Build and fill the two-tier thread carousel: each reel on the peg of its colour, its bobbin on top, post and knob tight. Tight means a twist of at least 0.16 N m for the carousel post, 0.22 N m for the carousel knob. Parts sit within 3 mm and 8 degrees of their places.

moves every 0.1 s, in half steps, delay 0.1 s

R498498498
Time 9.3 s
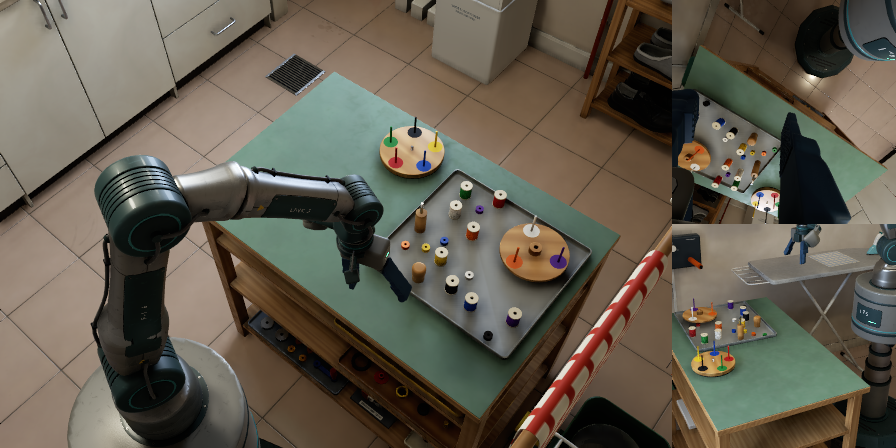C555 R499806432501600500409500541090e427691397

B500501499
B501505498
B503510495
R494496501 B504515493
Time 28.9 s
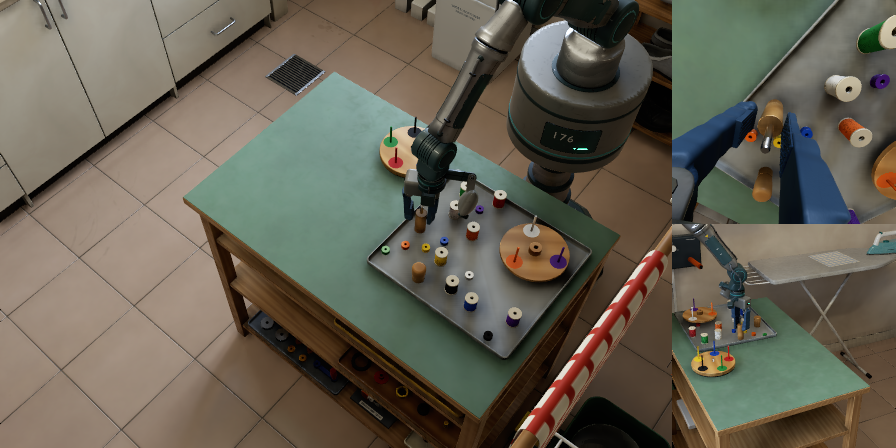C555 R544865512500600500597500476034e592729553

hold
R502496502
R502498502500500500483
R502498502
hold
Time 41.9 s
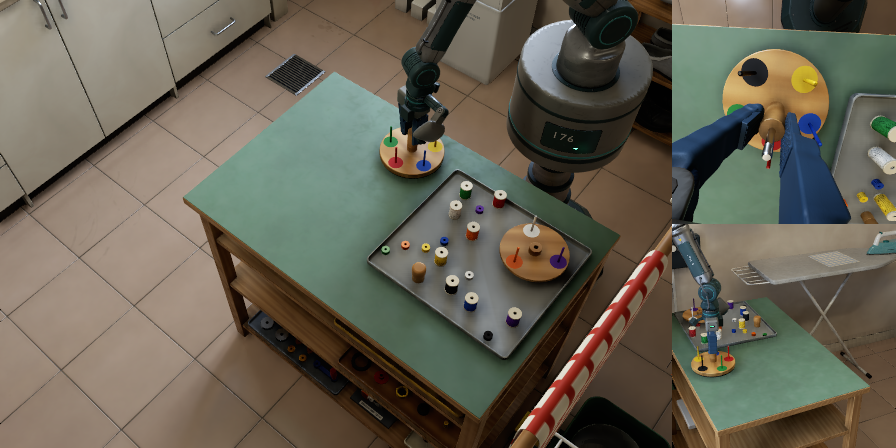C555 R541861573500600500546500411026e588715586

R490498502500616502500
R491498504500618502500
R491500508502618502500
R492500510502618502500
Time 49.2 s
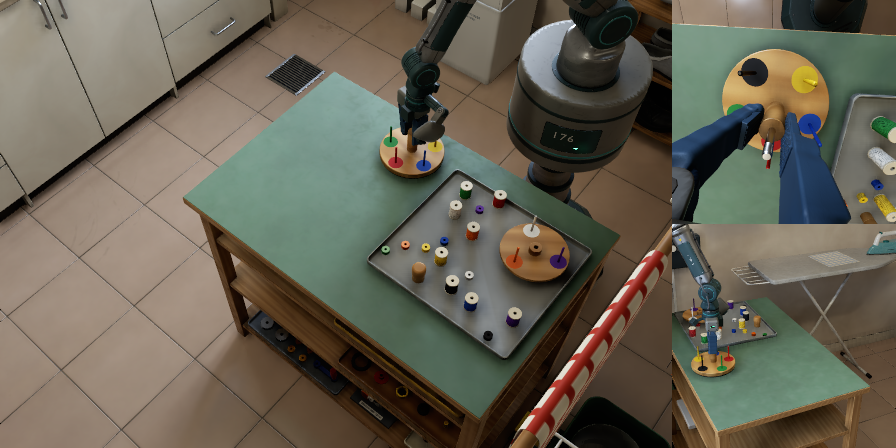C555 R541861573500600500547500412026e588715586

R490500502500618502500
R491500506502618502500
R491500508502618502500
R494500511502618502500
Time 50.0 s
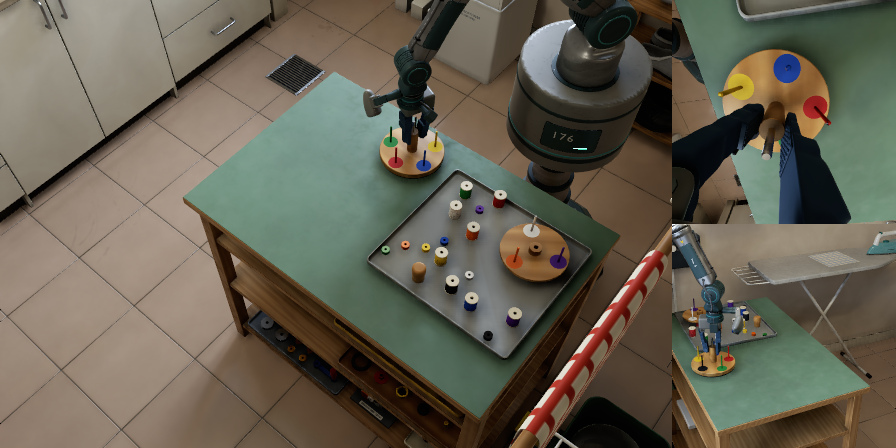C555 R537861574500600499405500470026e586716588

R507500515504618499500
R509500514502618500500
R511500512502610500500
R512500510502594498500
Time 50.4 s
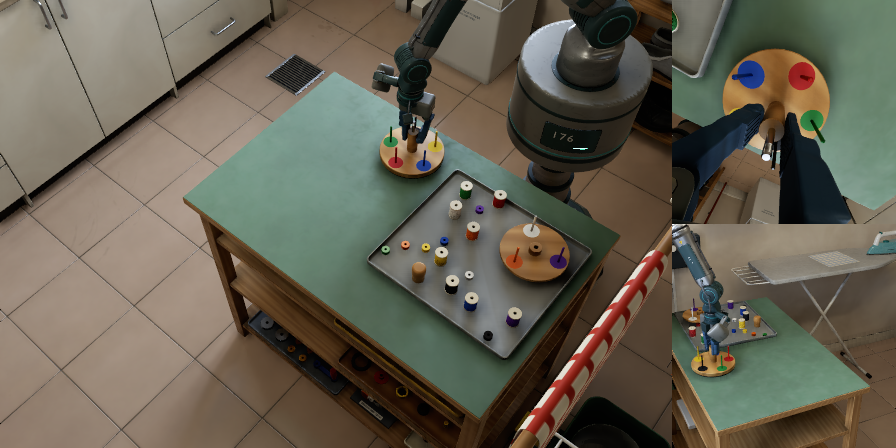C555 R537861577500600500416500554026e586716589

R509500506502566498500
R507500503502532498500
hold
hold
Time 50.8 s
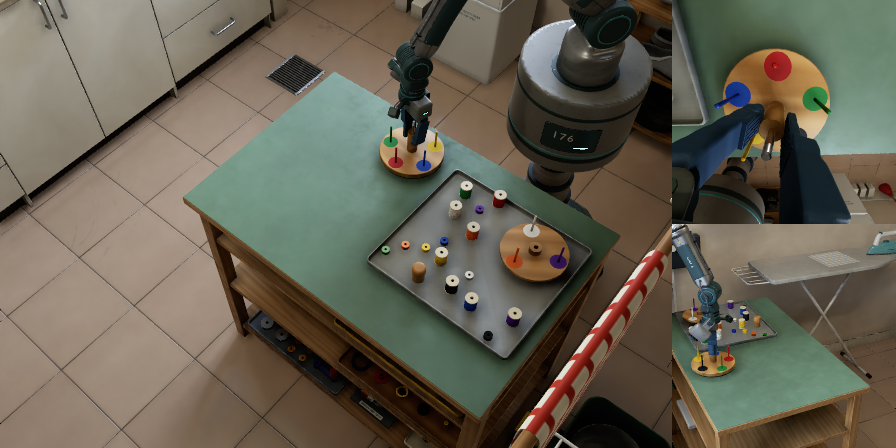C555 R538861578500600500452500588026e586716589

R504500501500498500512
hold
hold
hold
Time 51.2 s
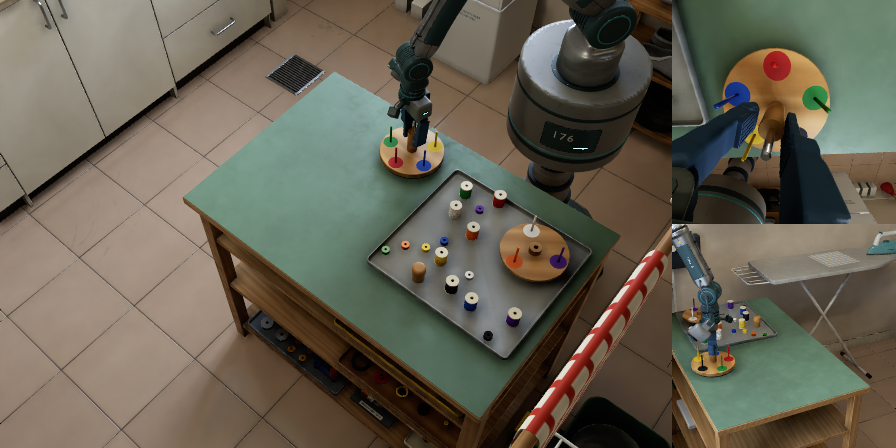C555 R538861579500600500452500588038e586716590

R502498500500496500500
R498498500500480500500
R496496501500458500500
R493496497500428500500
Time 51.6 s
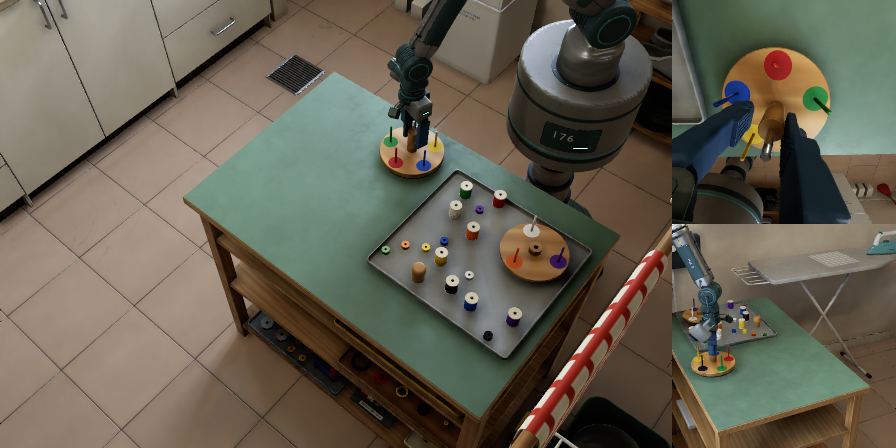C555 R538861579500600500447500585038e586716589

R493496493498402500500
R494498489498388500500
R497498486498386500500
R501498485500386500500
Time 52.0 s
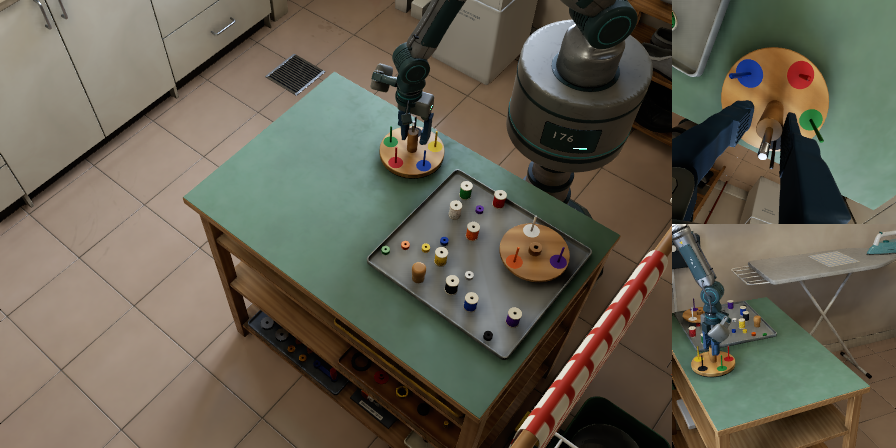C555 R536861577500600500406500534038e586717589

R505496485500386500500
R507496486498386500500
R510496490498388500500
R513498491498388500500
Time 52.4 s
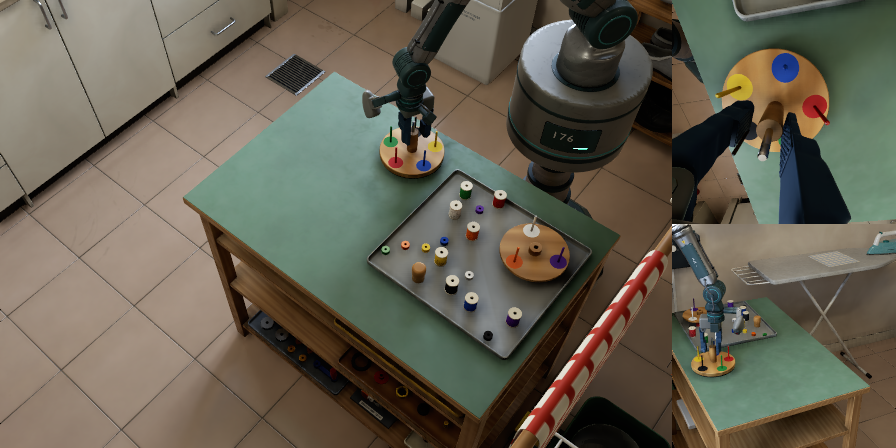C555 R537861574500600501412501452038e586717587

R515498493498386500500
R517498494498386500500
R518496498498386500500
R517496503500388500500
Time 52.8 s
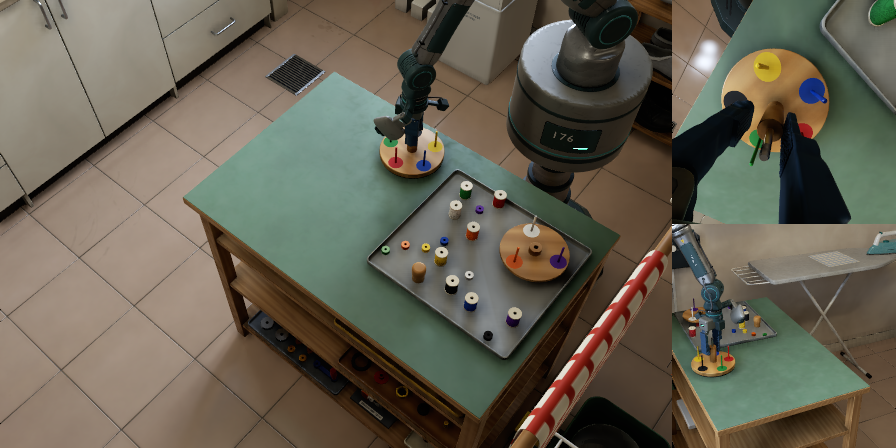C555 R539861572499600500478500403038e587716586

R517498505500388498500
R516498507500386498500
R513496512498386498500
R511496514498388500500
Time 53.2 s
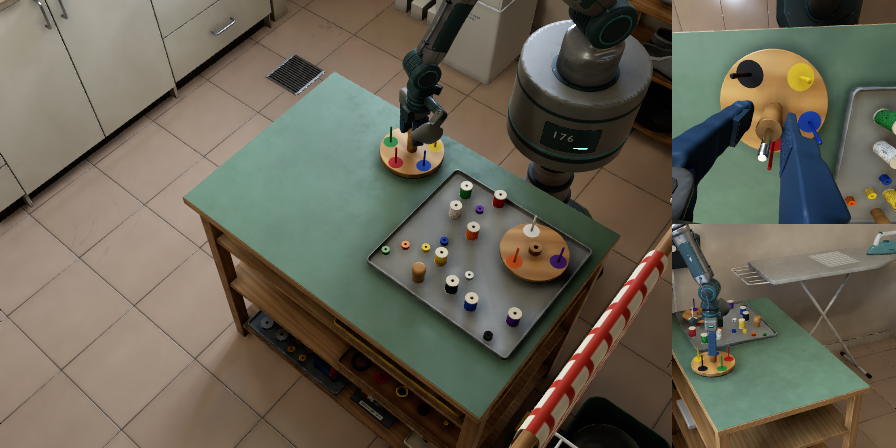C555 R542861572500600500558500419038e588715586

R511498514500388500500
R507498515500386500500
R503498516500386500500
R500498518500386500500
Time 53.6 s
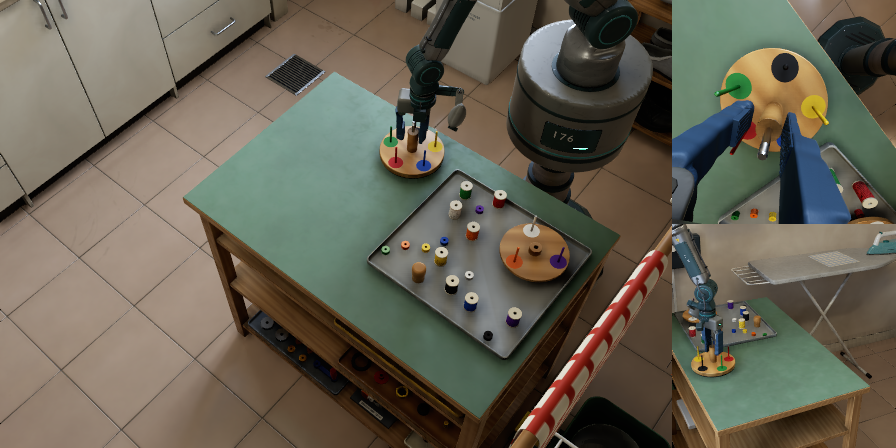C555 R544861575500600500599500490038e589714587

R497498517500386500500
R495498513500386498500
R492498512500386500500
R488498511500388500500
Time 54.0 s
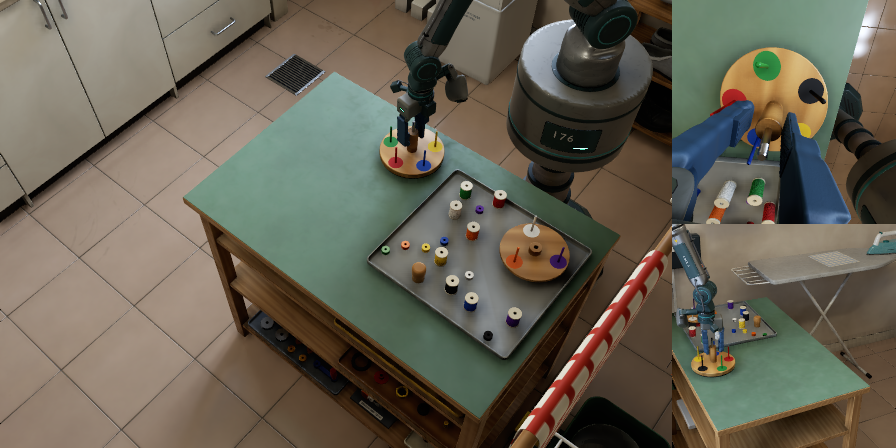C555 R543861578500600499573500568038e588714589

R487496507500392500500
R492496502500420500500
R497498496500452502480
R500498498500478502500
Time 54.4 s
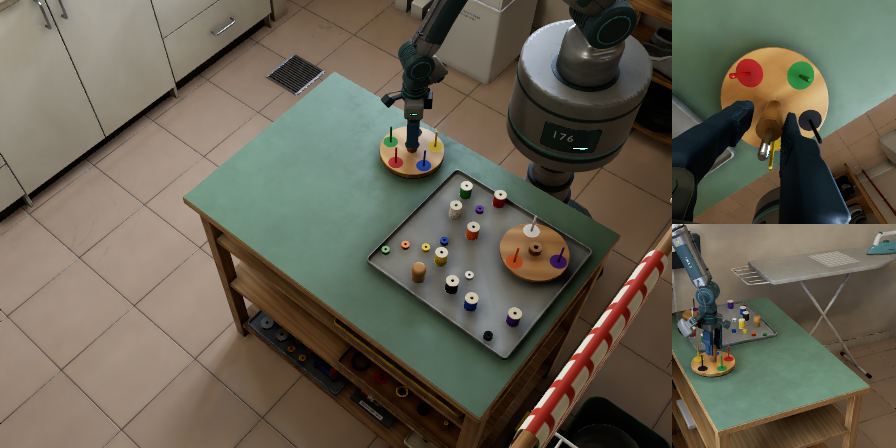C555 R540861579501600500508500600038e587715590

hold
hold
R502496502500506500500
R504498501500530500500
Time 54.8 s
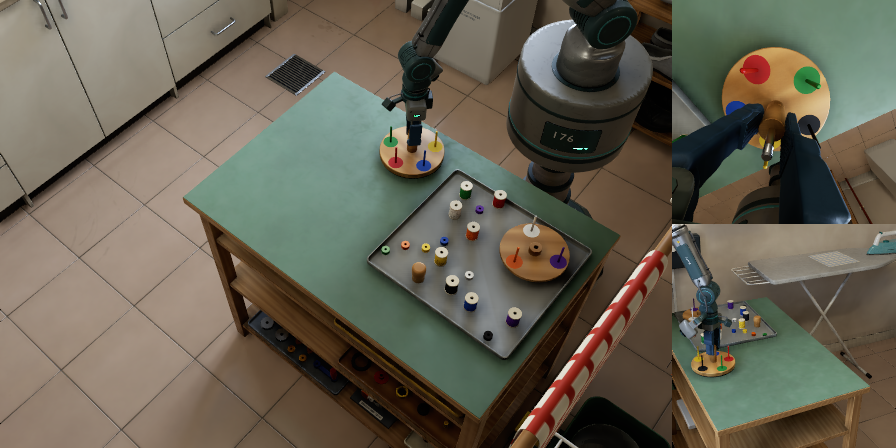C555 R540861579500600500498500600026e587715590

R508498500500558500500
R510498498500588500500
R511498496500608500500
R511498494500616500500
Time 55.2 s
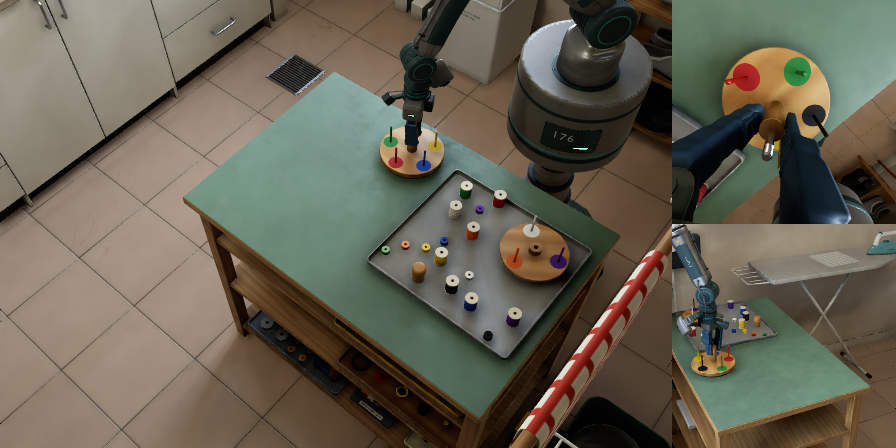C555 R541861579501600500537500593026e587715589

R509498492500618500500
R509498492500618500500
R504498491500618500500
R502498489500618500500
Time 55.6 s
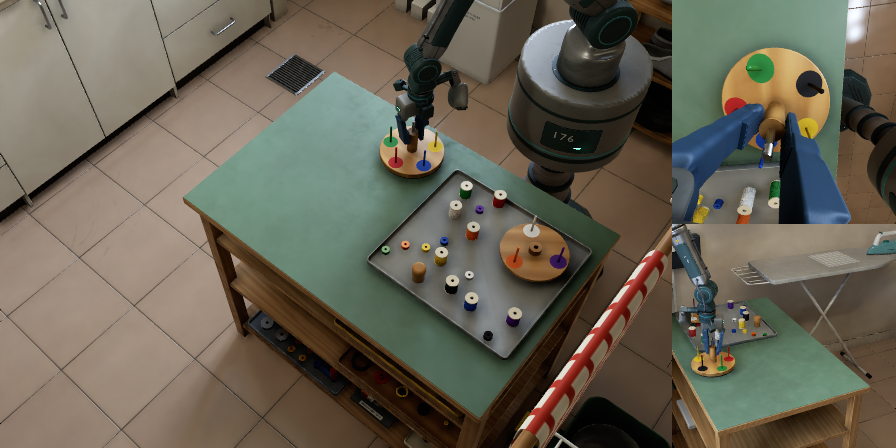C555 R543861576500600500595500532026e588714588

R500498490500618500500
R498498492500616500500
R496498493498616500500
R494500493500618502500
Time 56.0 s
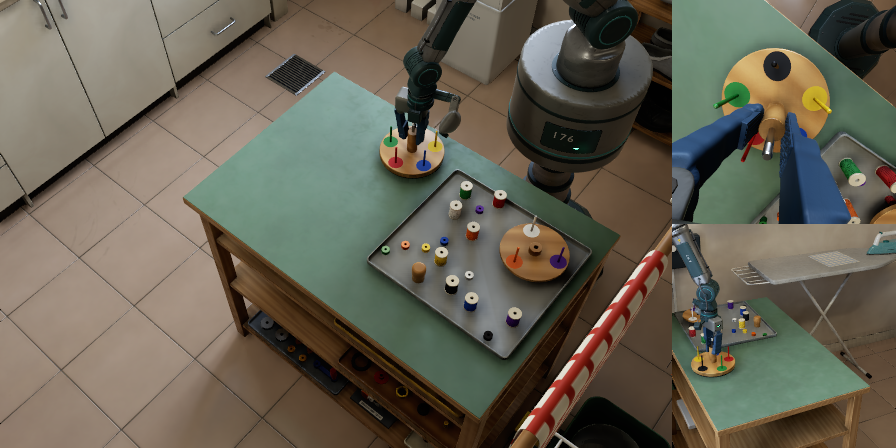C555 R543861574500600500586500449026e588715587

R493500495500618502500
R492500500500618502500
R492500502500618502500
R491500504500618502500
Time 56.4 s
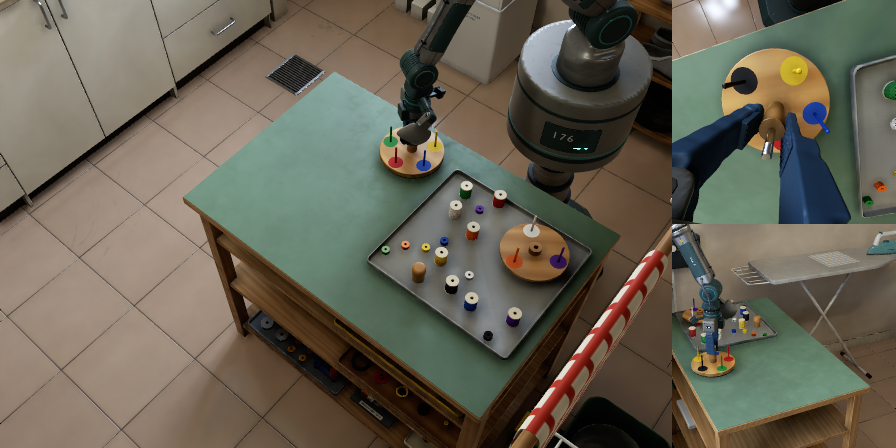C555 R540861572500600500516500401026e587716586

R493500506502618502500
R494500509502618502500
R496500511502618502500
R498500513502618500500
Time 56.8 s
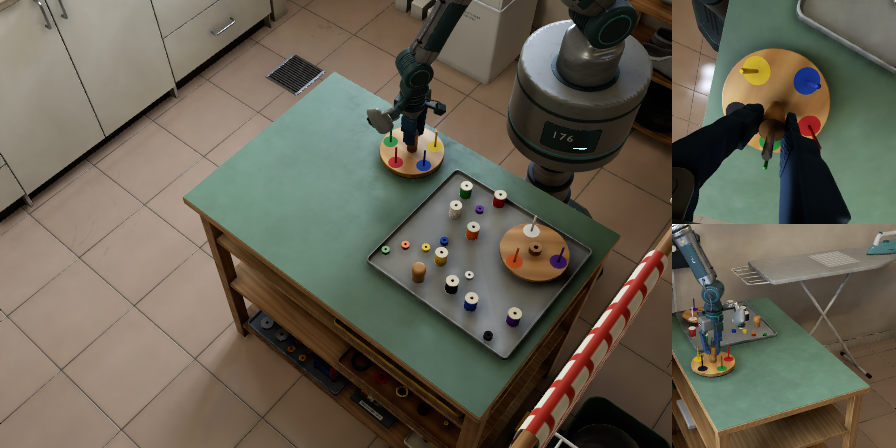C555 R538861573500600500434500425026e586717587

R501500514502618500500
R503500514502616500500
R505500513502616500500
R509500513502618500500
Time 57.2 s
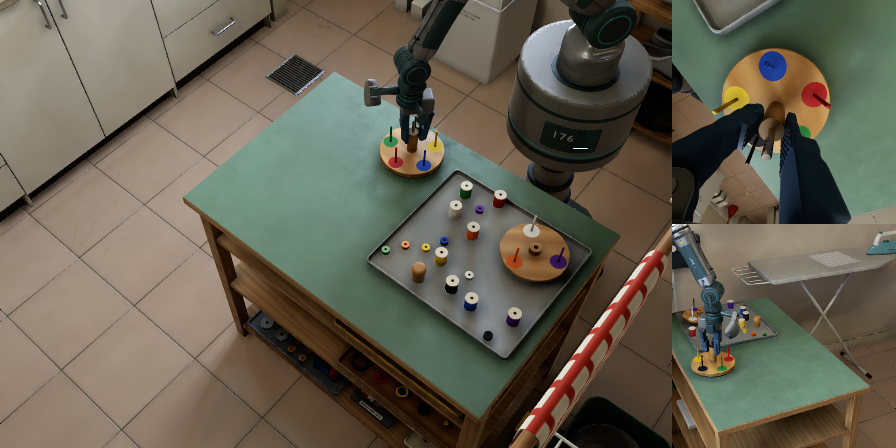C555 R536861576500600499400500502026e586717588

R511500512502616498500
R510500508502602498500
R511500506502584498500
R507500503502550498500
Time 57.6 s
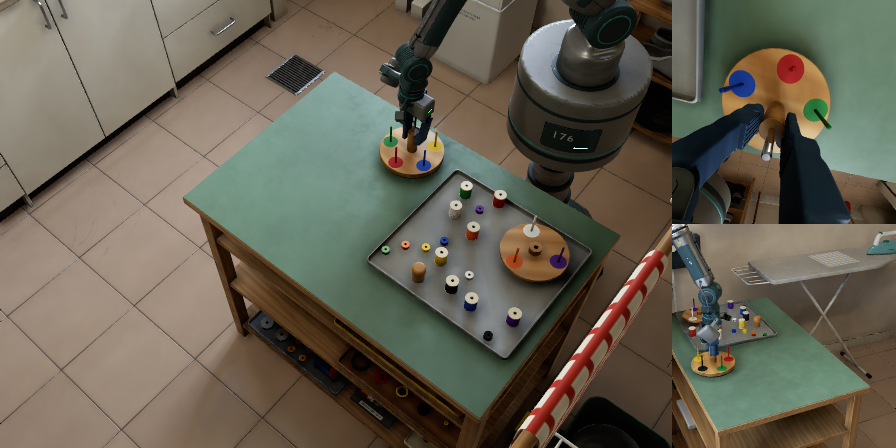C555 R538862578499600500434500575026e586716589

hold
hold
R502498500500500500500
R502498500500500500512
hold
